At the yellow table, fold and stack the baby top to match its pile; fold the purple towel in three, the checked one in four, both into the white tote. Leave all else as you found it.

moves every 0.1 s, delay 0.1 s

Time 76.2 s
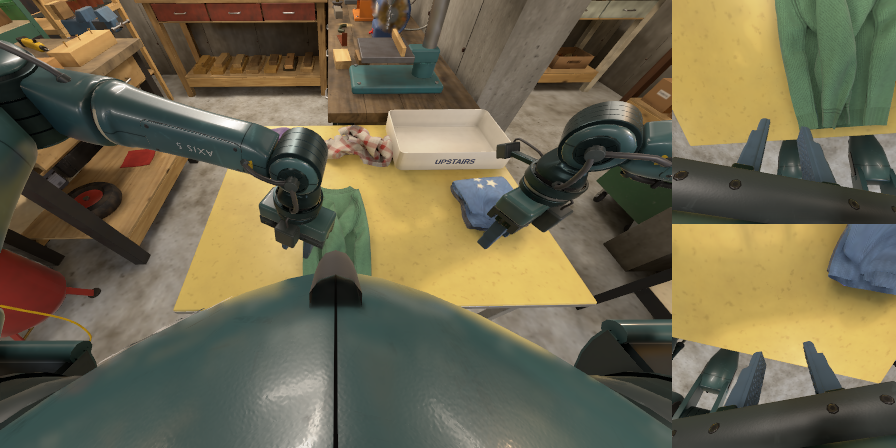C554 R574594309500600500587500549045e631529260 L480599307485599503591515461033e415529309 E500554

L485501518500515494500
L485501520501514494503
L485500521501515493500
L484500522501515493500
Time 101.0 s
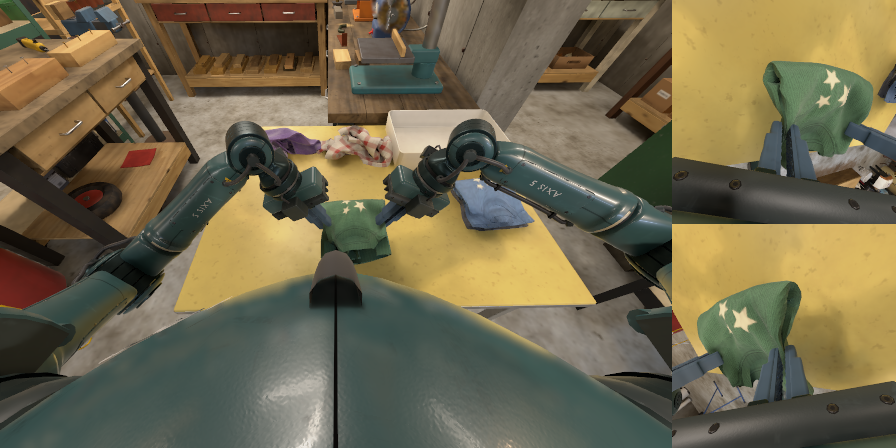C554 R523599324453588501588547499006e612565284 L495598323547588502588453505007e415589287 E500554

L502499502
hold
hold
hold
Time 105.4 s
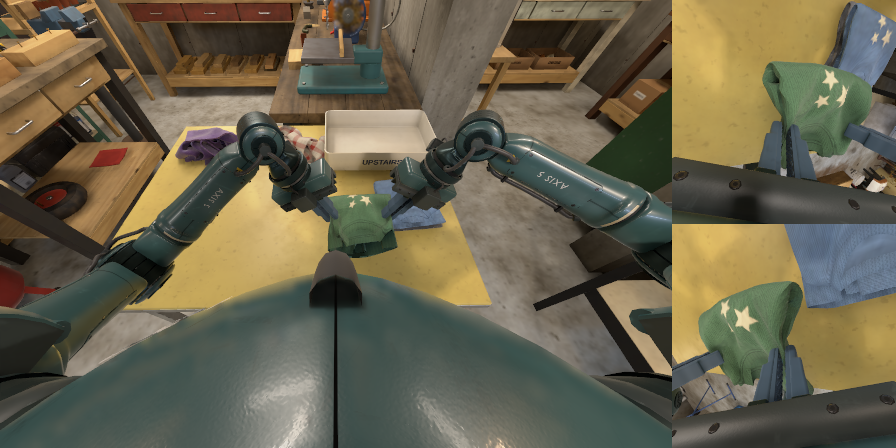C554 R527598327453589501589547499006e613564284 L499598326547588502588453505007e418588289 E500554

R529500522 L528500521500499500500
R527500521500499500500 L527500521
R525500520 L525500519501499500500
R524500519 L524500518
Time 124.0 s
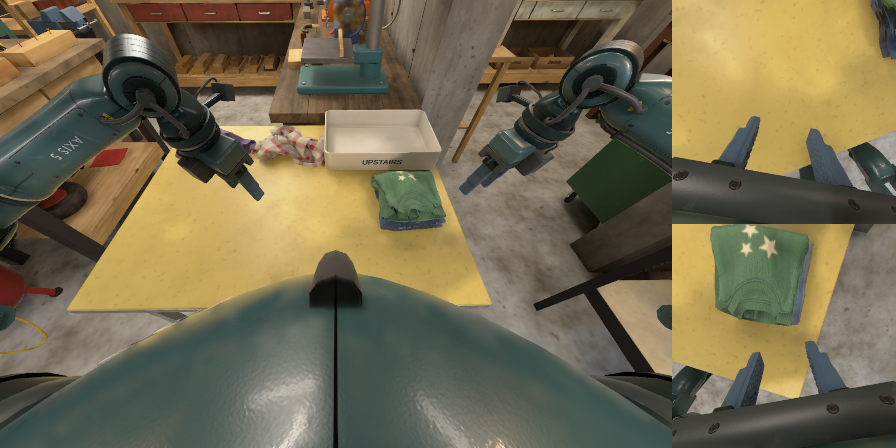C554 R569583332482598511586510550050e626548270 L455580328515597519583498445055e385556285 E500554

R512493477503486494504 L470498494504512505504
R511494478503486494500 L470498495504512506500
R510495480503487494500 L472499496503512505500
R508497485502490496500 L478499497502509504500
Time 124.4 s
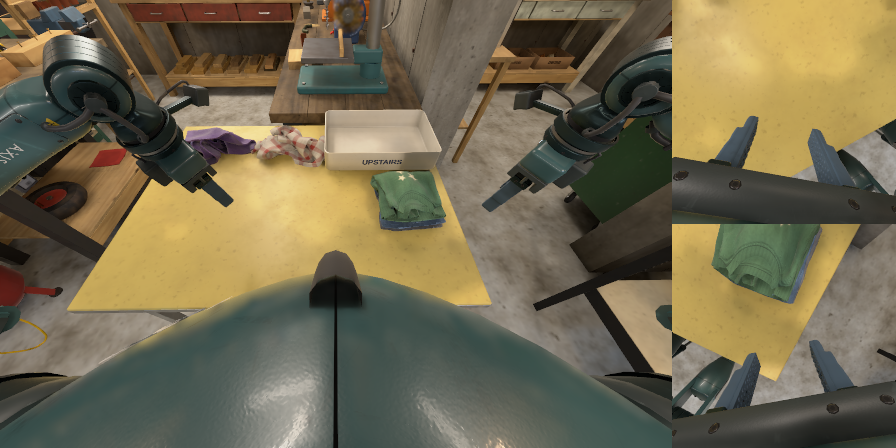C554 R574580322488598513574499568059e631544260 L442579325511597523572508431059e376552274 E500554

R505498490501493497500 L485500498502506503500
L493500500
hold
R500500500500500500500
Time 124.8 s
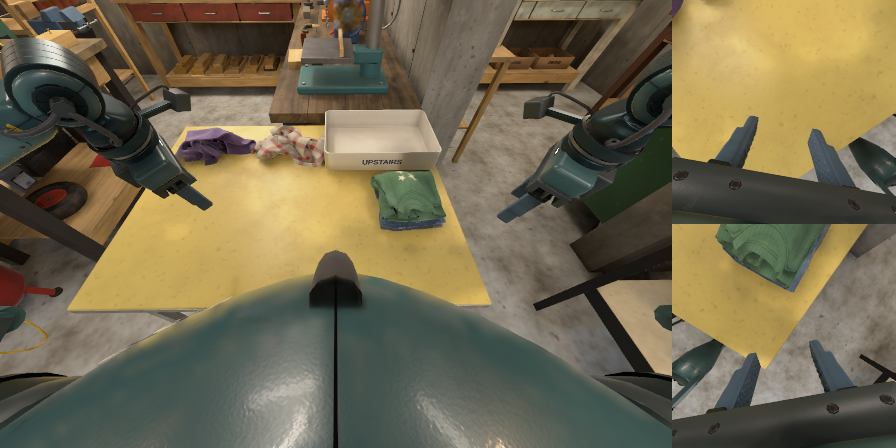C554 R577579317492599515566494575059e632541256 L435579324509596525564513424059e372549268 E500554

R500500500
hold
B500503500
B501506500
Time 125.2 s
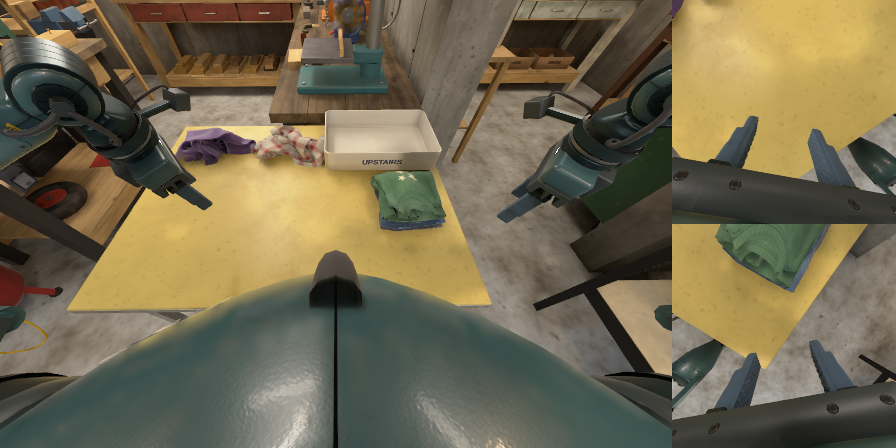C554 R577579317492599515566494575059e632541256 L435579324509597524564513424059e372549268 E500554

B501510500
B501515500
B502520500
B502523500
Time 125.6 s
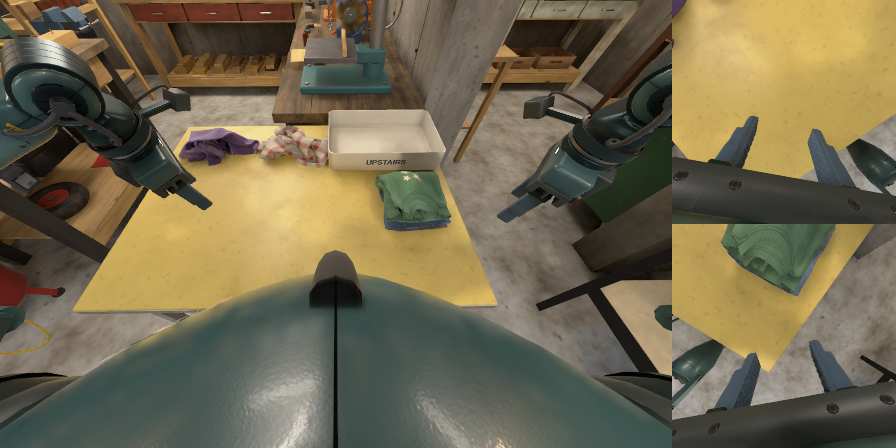C554 R577579317492599515566494575059e631541256 L435579324509597524564513424059e371549268 E500554

B502526500
B502528500
B503531500
B503534500
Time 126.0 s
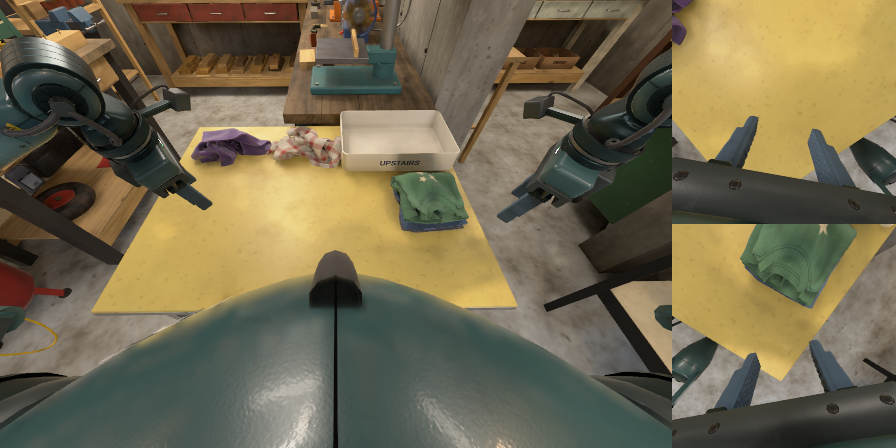C554 R577579317492599515566494575059e630541256 L435579324509597524564513424059e371549268 E500554

B503535500
B503537500
B504537500
B504537500
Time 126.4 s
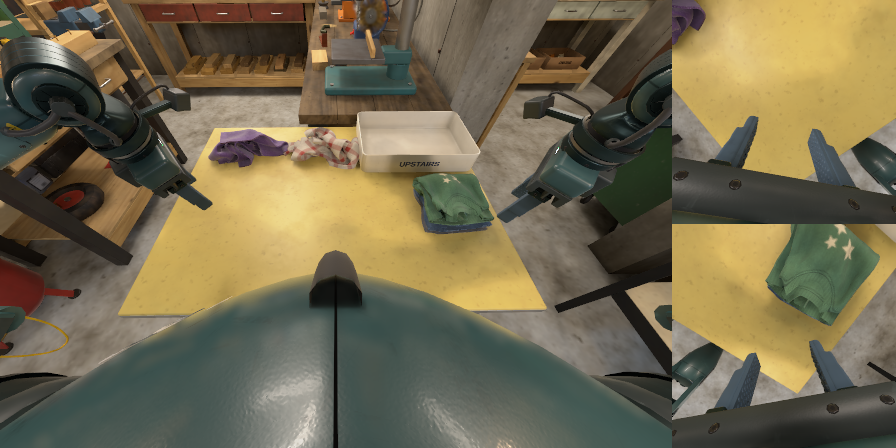C554 R577579317492599515566494575059e630541256 L435579324509597524564513424059e370549268 E500554

B503537500
B503536500
B503535501
B503533501
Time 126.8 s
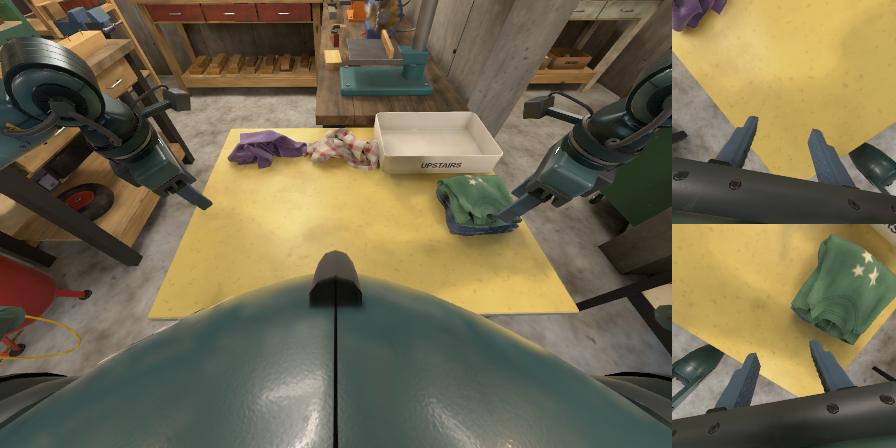C554 R577579317492599515566494575059e630541256 L435579325509597524564513424059e371549268 E500554

B503531500
B503528500
B502524500
B502522500
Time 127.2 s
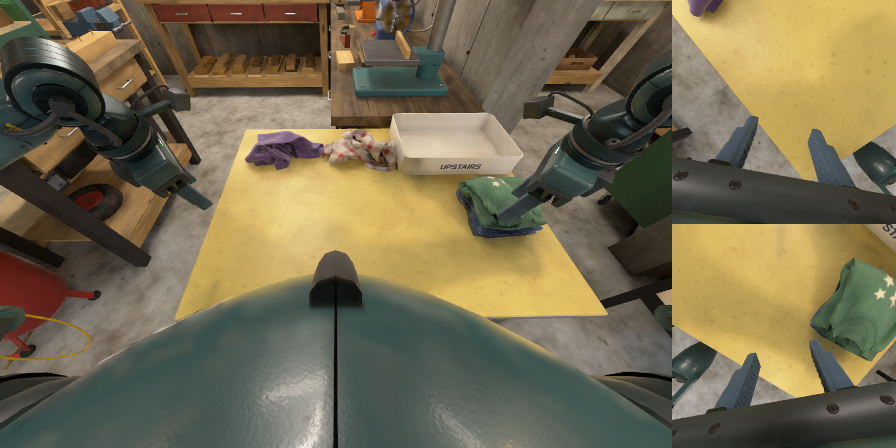C554 R577579317492599515566494575059e633541256 L435579324509597524564513424059e373549268 E500554

B502518500
B501514500
B500509500
B500505500
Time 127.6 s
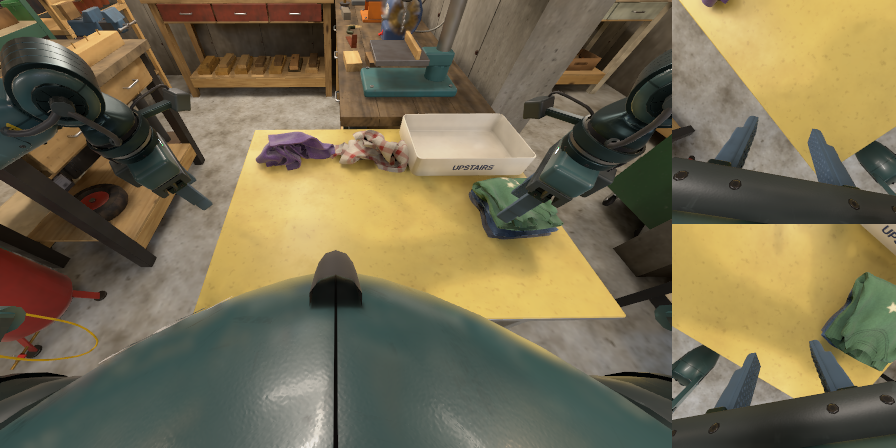C554 R577579317492599515566494575059e633541255 L435579324509597524564513424059e373549268 E500554

hold
hold
hold
hold
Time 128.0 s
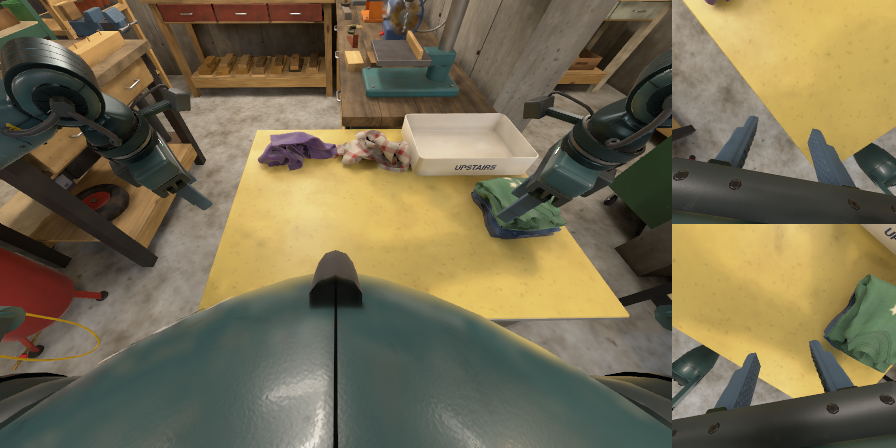C554 R577579317492599515566494575059e632541256 L435579324509597524564513424059e373549268 E500554

hold
L502501507501498499500
L506503516502495498500
L509506528504491496500
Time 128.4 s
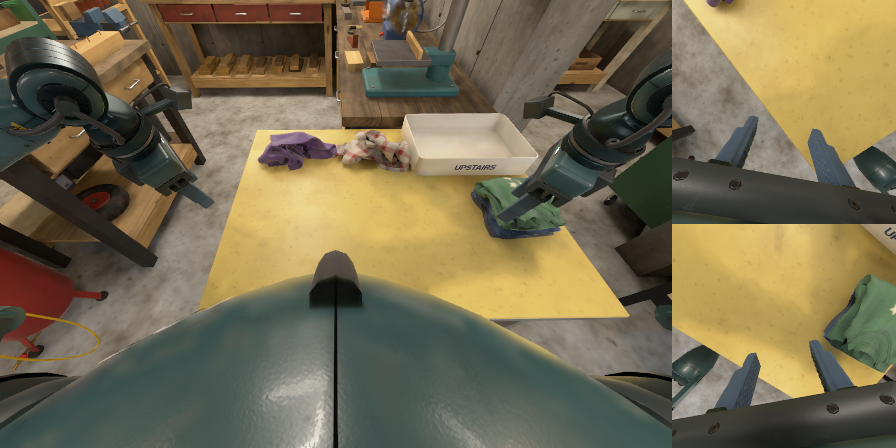C554 R577579317492599515566494575059e632541256 L436579328510596526567513427059e374551270 E500554

L512507537505488495497
L513508541506487495500
L514507542506486495500
L514508542506486494500
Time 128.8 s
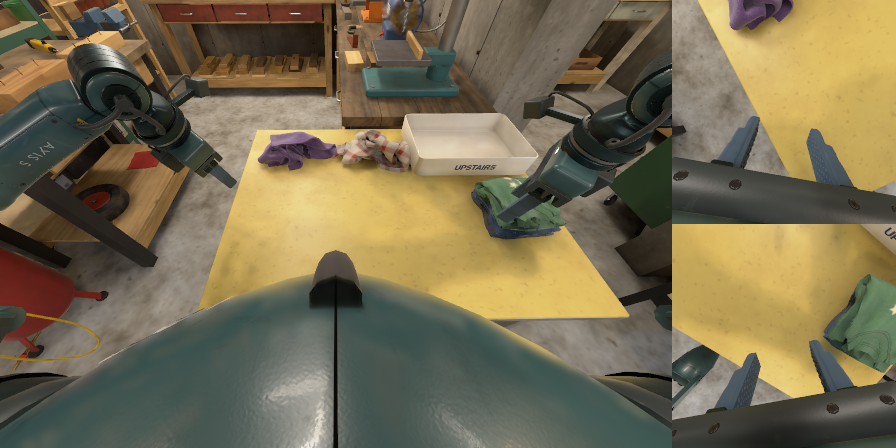C554 R577579317492599515566494575059e632541256 L441582342511593534579513440056e379555277 E500554

L513507542507486494500
L513507542507486495500
L513507542506487495497
L513507542506487495500
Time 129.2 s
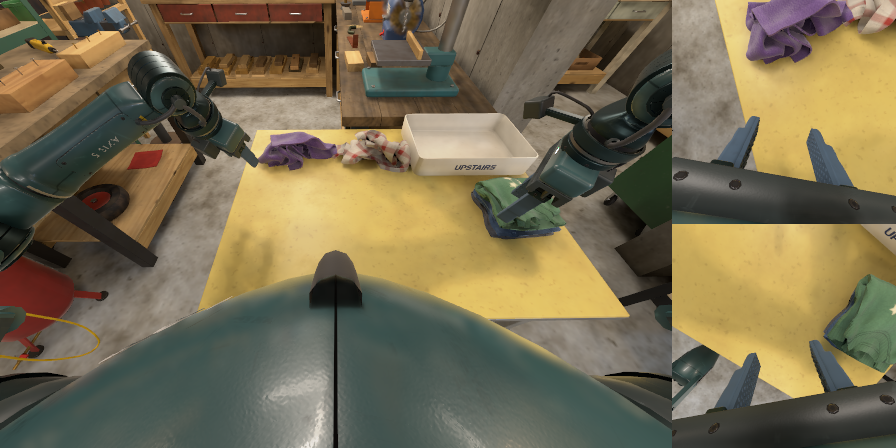C554 R577579317492599515566494575059e632541256 L448586363511589545592509461053e390560288 E500554

L512507542507486495500
L512507542507486494500
L513507542506487494497
L513506542506486495500
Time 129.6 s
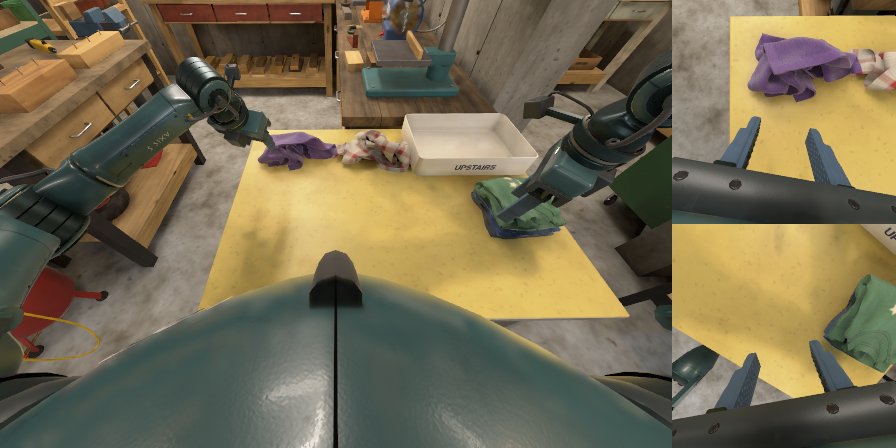C554 R577579317492599515566494575059e632541256 L453589379508584553598504478050e398563294 E500554

L512506540507487495500
L509505531506490496500
L506503521504493497500
L503500511
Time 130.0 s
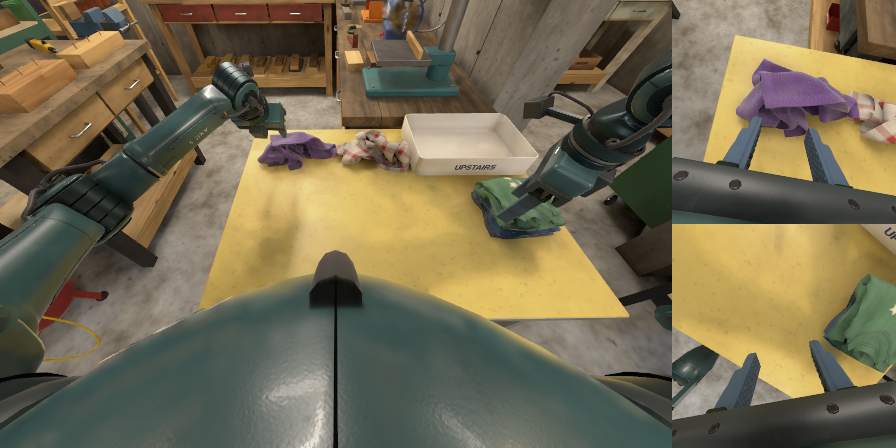C554 R577579317492599515566494575059e632541256 L458591395503579561600498497050e411565302 E500554

hold
hold
hold
L497500499501502501500
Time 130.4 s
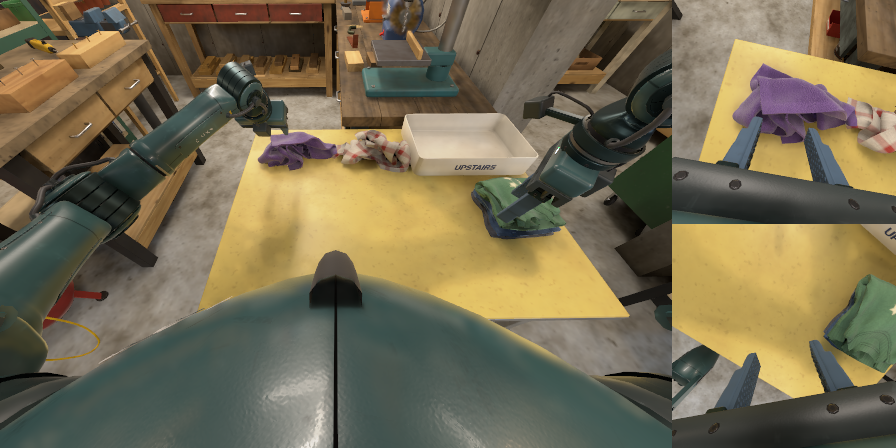C554 R577579317492599515566494575059e632541256 L458591396503579561600498497050e412564302 E500554

L493500498502504503497
L489500496504508506500
L487499495506511509500
L486500495506512510500
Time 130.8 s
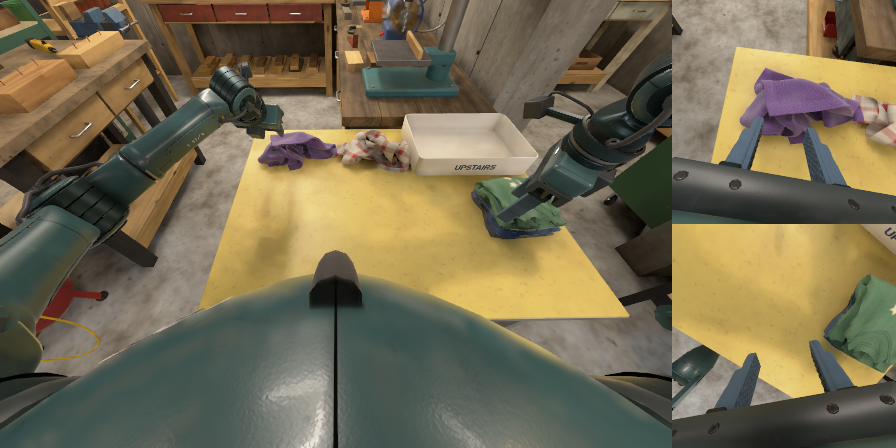C554 R577579317492599515566494575059e632541256 L454591394504575566599507486047e406565299 E500554

L487500495506512509500
L488500496506512509500
L489500496506512509500
L491500497506512509497
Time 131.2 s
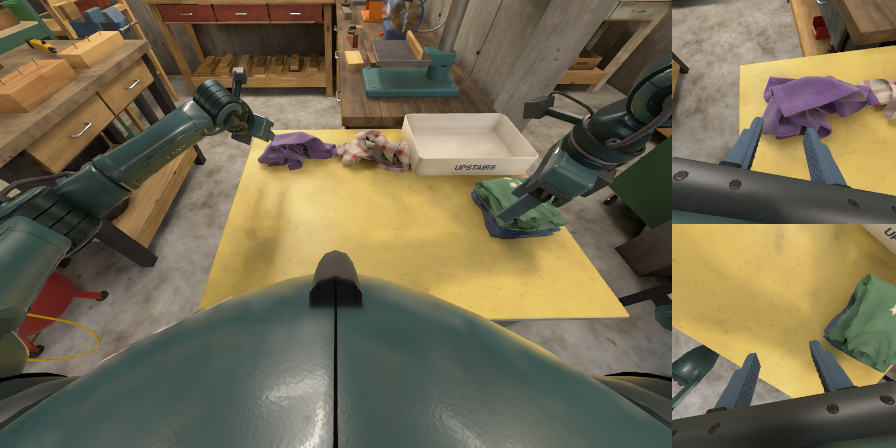C554 R577579317492599515566494575059e632541256 L449591392505570571594521472047e400565295 E500554

L492500497506512509500
L492500497506512509500
L493500498506512509500
L494500498506513509500
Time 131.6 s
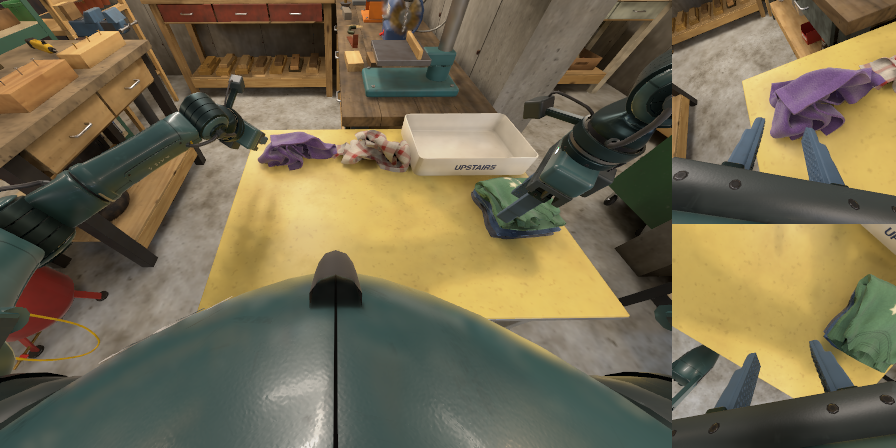C554 R577579317492599515566494575059e632541256 L445591391509564576583537458044e394564291 E500554

L495500498506512509500
L495501499506512509497
L496501499506512509500
L497501499506512509500
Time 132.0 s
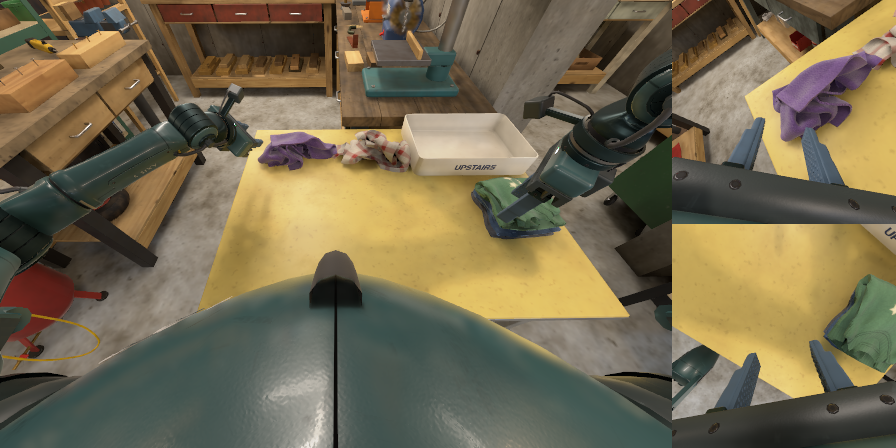C554 R577579317492599515566494575059e632541256 L443591391515559580568552448041e389563287 E500554

L498502499506513509500
L497502499506512509500
L498502499507512509497
L499501500507512509500
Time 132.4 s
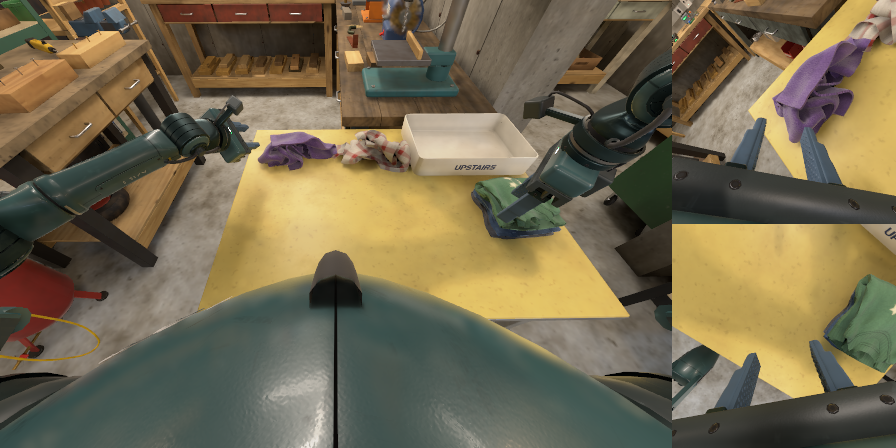C554 R577579317492599515566494575059e632541256 L442592390522554581549566443038e386561284 E500554

L499502500506512509500
L500502500506512509500
L500502499506512509500
L501503499506512509500
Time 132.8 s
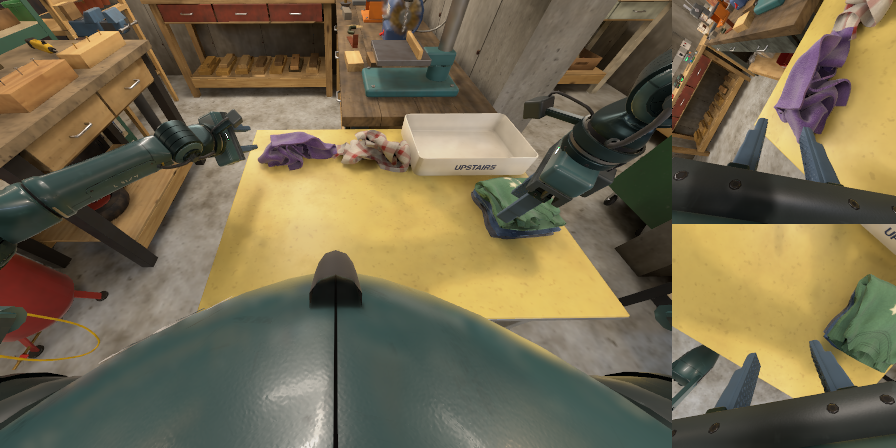C554 R577579317492599515566494575059e632541256 L442593390530549582529577443038e384559282 E500554

L501503500506512509497
L501504502507512509500
L502506503508511509500
L505511507509510509500
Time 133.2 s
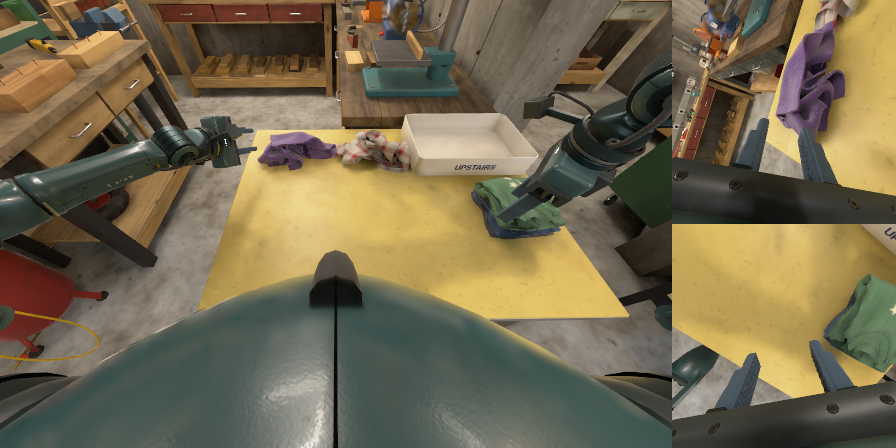C554 R577579317492599515566494575059e632541256 L442595391539545580505586449035e383556282 E500554

L508514511509510508500
L509518515509510508500
L509518515509510508500
L508514512507508507500
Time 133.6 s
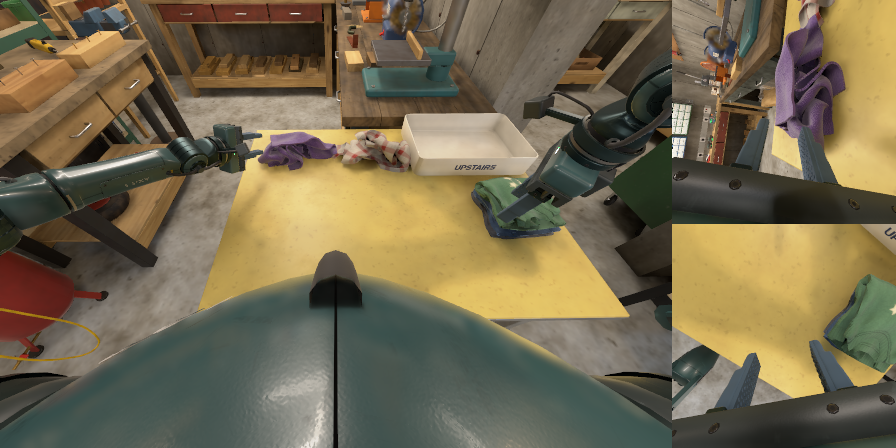C554 R577579317492599515566494575059e632541256 L445601396545540580489591461035e386555287 E500554

L504508508505505505500
L502505503
hold
L500500500
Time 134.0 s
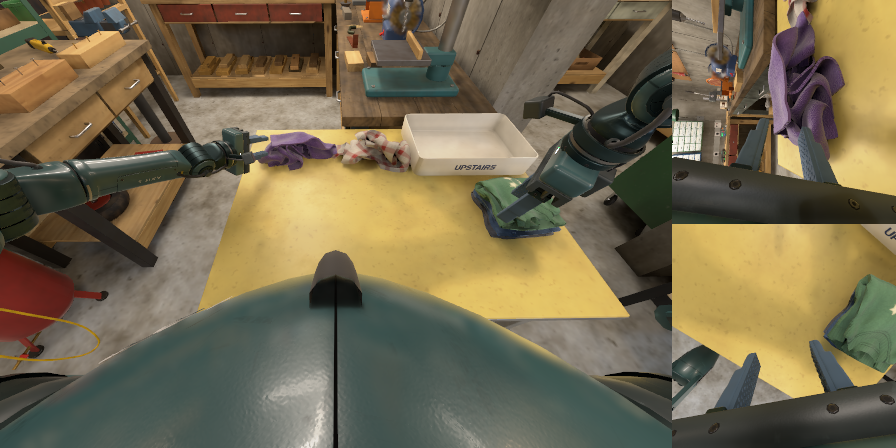C554 R577579317492599515566494575059e632541256 L447604399548537579481593468035e391552293 E500554

hold
L500500501500500500497
L502501503
L504502506
L506504511
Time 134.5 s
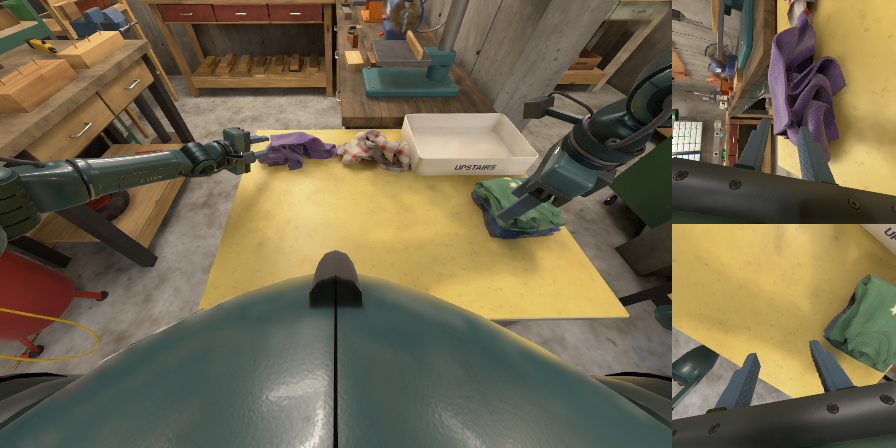C554 R577579317492599515566494575059e632541256 L448604400548537579481593468032e392552294 E500554

L509506513
L509506514
L507505513
L505504510
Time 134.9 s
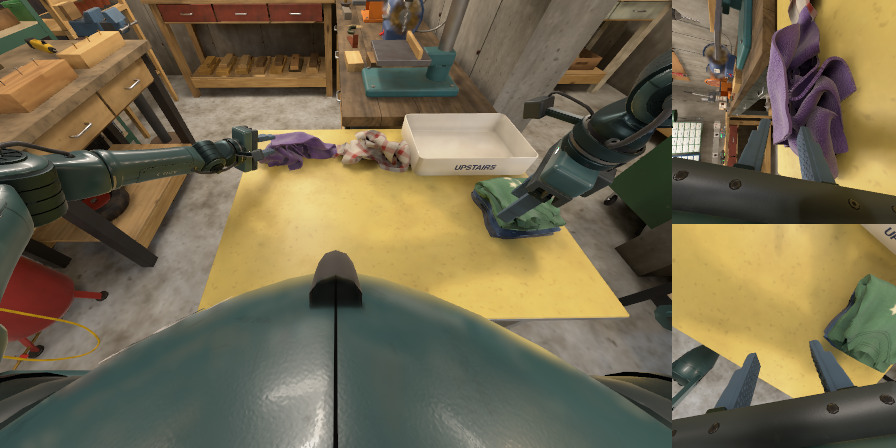C554 R577579317492599515566494575059e632541256 L451607406548537579481593468032e399552299 E500554

L503502505
L501501502
hold
hold
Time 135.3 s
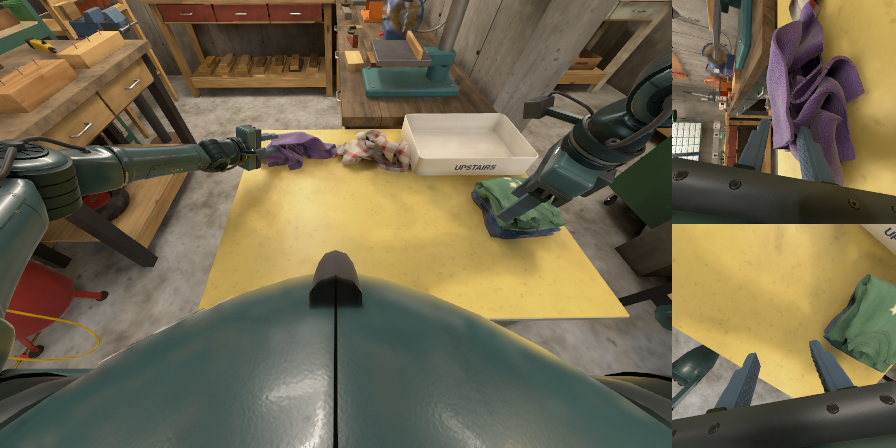C554 R577579317492599515566494575059e632541256 L452608408548537580481593468032e403551302 E500554

L500500500500500500484
hold
hold
hold
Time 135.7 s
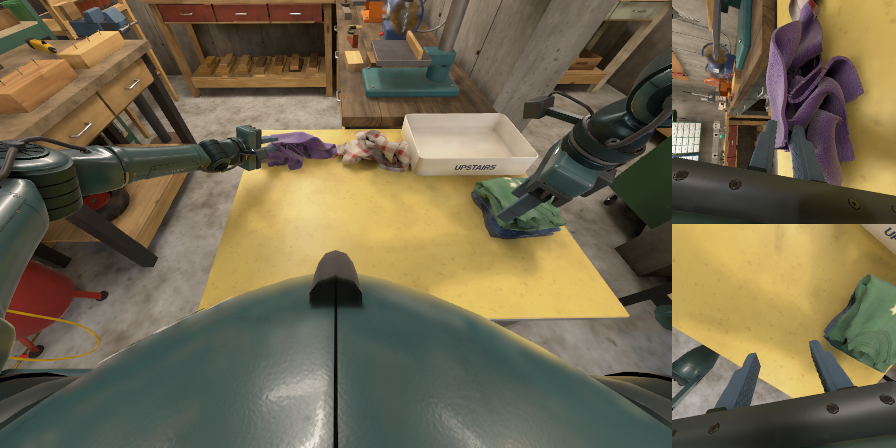C554 R577579317492599515566494575059e632541256 L452608408548537580481593468016e403551302 E500554

L500500500500500500484
hold
hold
hold
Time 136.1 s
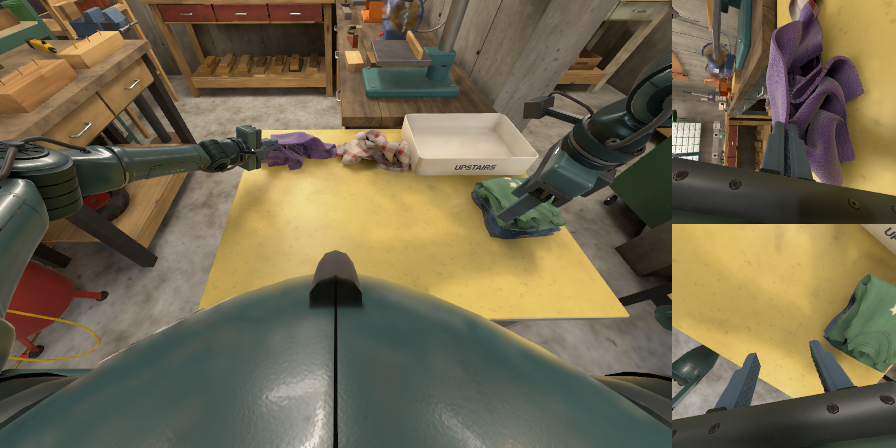C554 R577579317492599515566494575059e632541256 L452608408548537580481593468003e403551302 E500554

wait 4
L500494500500499499500
L500488500499499497500
L501479499499498496500
L502471498499496494500
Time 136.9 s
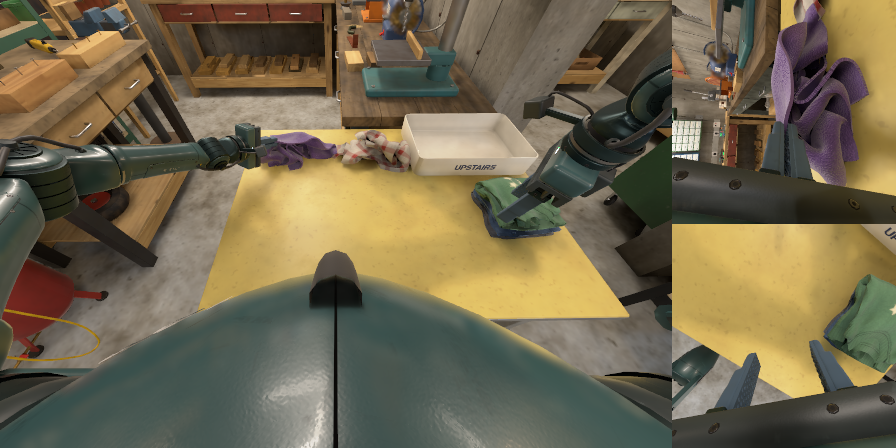C554 R577579317492599515566494575059e632541256 L452605408548537580483593467003e402550301 E500554

L501468496498496493500
L502467494498496493500
L503466494498496493500e485503487
L502465493499497494500
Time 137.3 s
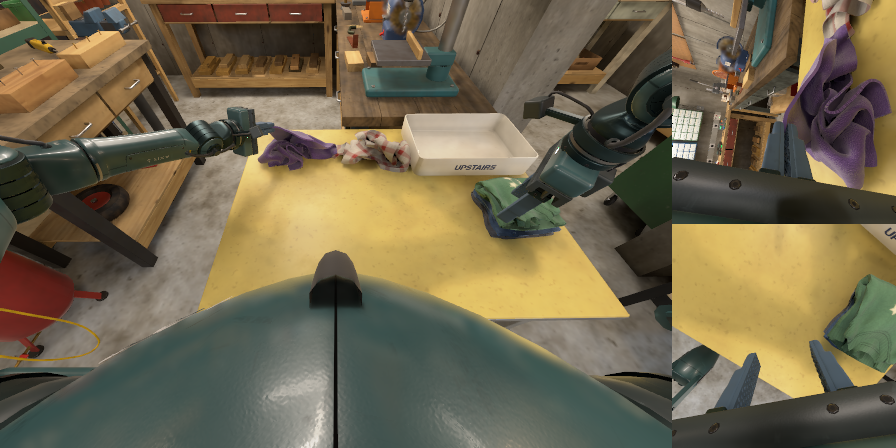C554 R577579317492599515566494575059e632541256 L453592406546535581493593464003e395550297 E500554

L504463492499498496500
L505463490
L505462487499500499500
L506461485499501499500
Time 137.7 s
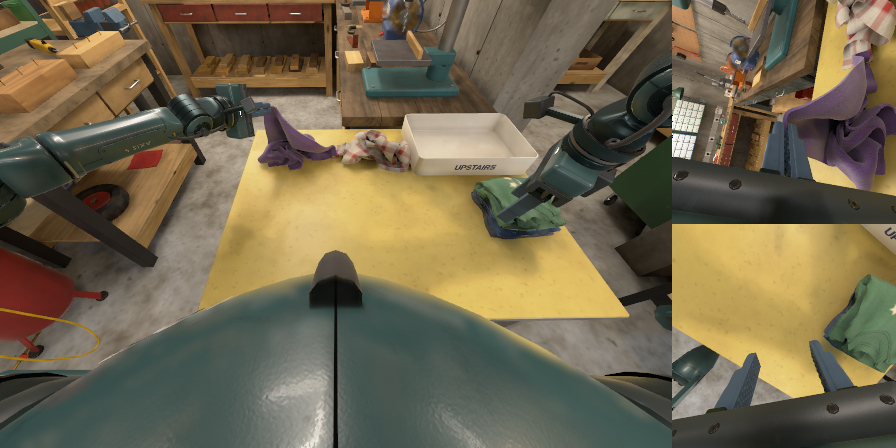C554 R577579317492599515566494575059e632541256 L455574401546534582500592462003e389546292 E500554

L507460483499501499500
L508460481499501499500
L509459479
L508459479499501499500e492481493
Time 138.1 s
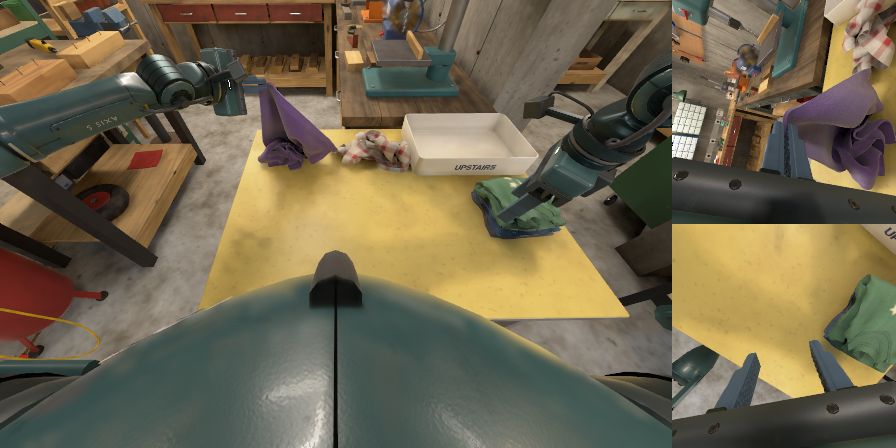C554 R577579317492599515566494575059e632541256 L458558394547534581501592461003e385541289 E500554

L509458479e494479493
L509460479499501499500
L509463479498502499500
L510461479497503499500
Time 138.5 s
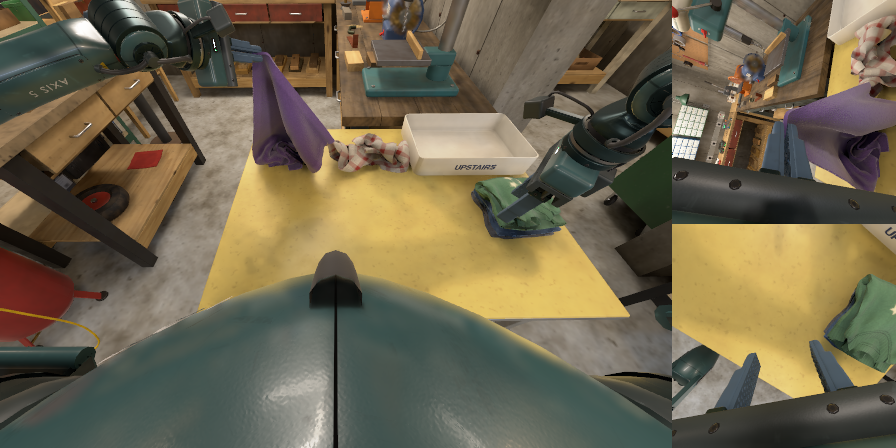C554 R577579317492599515566494575059e632541256 L461541385548535580501591460003e383533286 E500554

L511463479495503498500
L512463478495503498500
L512463477495503498500
L512463477495503497500
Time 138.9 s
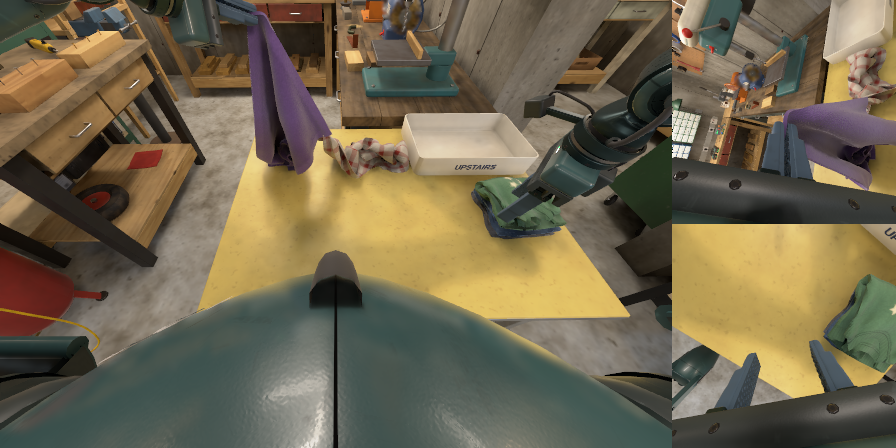C554 R577579317492599515566494575059e632541256 L467522373553539575501588453003e383524285 E500554

L512464477495503497500
L512464477495503498500e505481500
L513465476494503498500e507479501
L514464475494503498500e508480501
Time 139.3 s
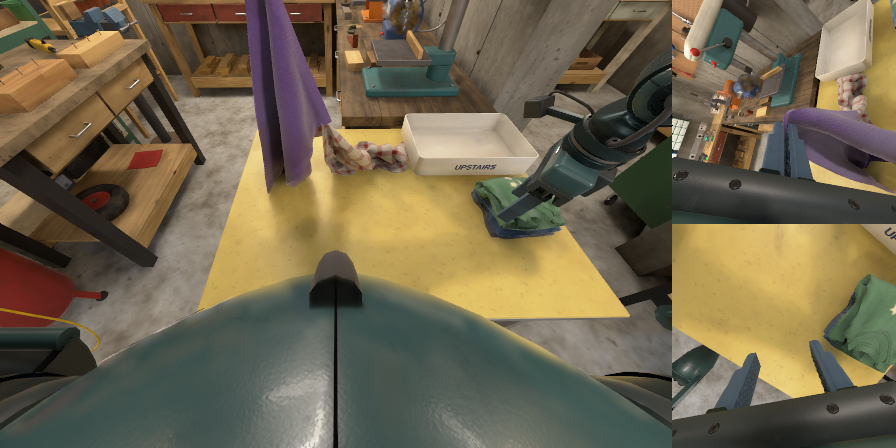C554 R577579317492599515566494575059e632541256 L472507363558543569502584446003e386516285 E500554

L514465475495503498500e509482502
L513467477495503497500e509482501
L511475481496503498500
L507482487498502499500
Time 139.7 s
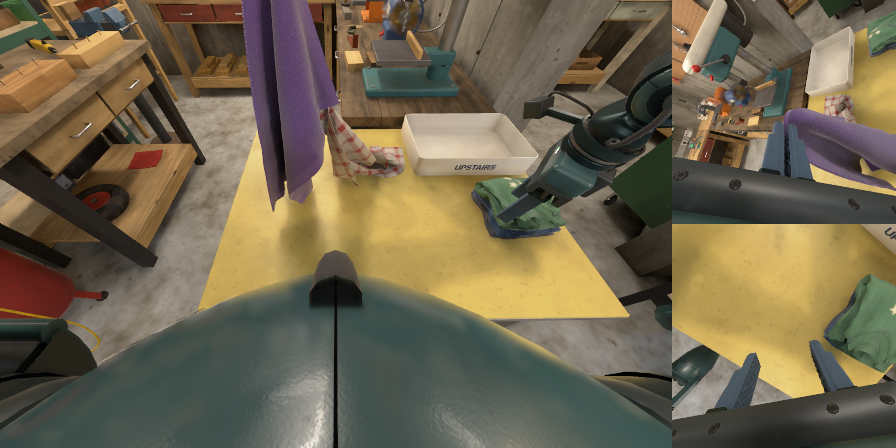C554 R577579317492599515566494575059e632541256 L478492352562546563502580440003e389509286 E500554

L504492494499501499500
hold
L500500500
hold
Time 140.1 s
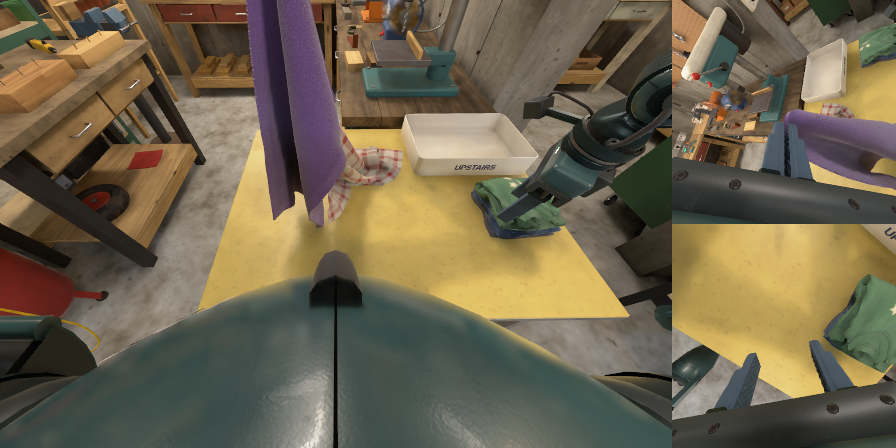C554 R577579317492599515566494575059e632541256 L479489350564547561501579439003e390508286 E500554

hold
hold
hold
hold
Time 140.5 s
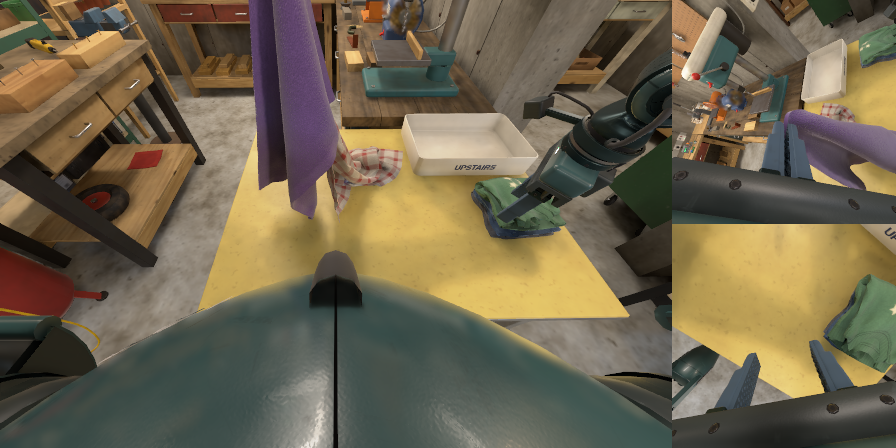C554 R577579317492599515566494575059e632541256 L479489349564547561501579439003e390508286 E500554

hold
hold
hold
hold
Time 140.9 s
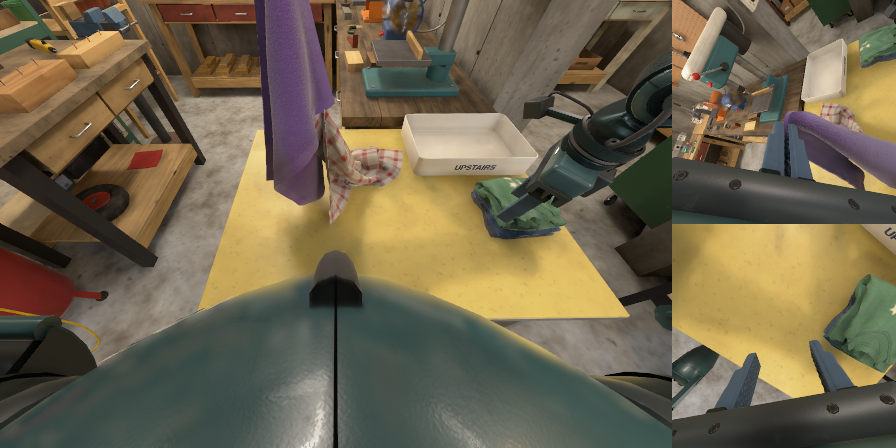C554 R577579317492599515566494575059e632541256 L479489350564547561501579439003e390508286 E500554

hold
hold
hold
hold
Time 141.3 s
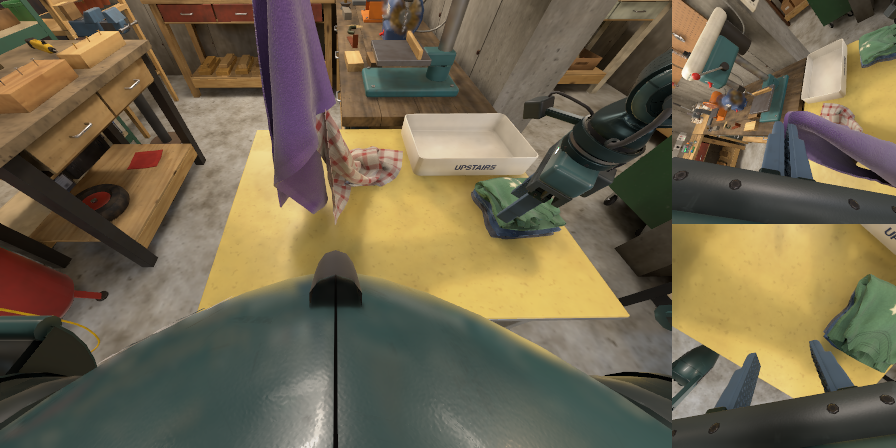C554 R577579317492599515566494575059e632541256 L479489350564547562501579439003e390508286 E500554

hold
hold
hold
hold
